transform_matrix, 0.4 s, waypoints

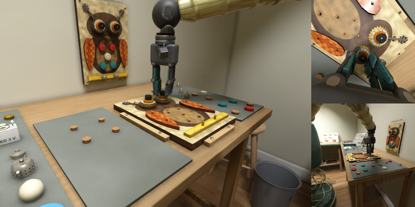R 709 -220 848, 0 0 -100, 90 44 0, 29. Camera 288 202 1008, 69 -64 -34, -67 -74 3
matrix: -0.435 0.900 -0.005 0.709 0.900 0.435 -0.001 -0.220 0.001 -0.005 -1.000 0.848; gripper: 0.029

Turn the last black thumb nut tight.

matrix: -0.961 0.277 -0.004 0.709 0.277 0.961 0.004 -0.220 0.005 0.003 -1.000 0.847
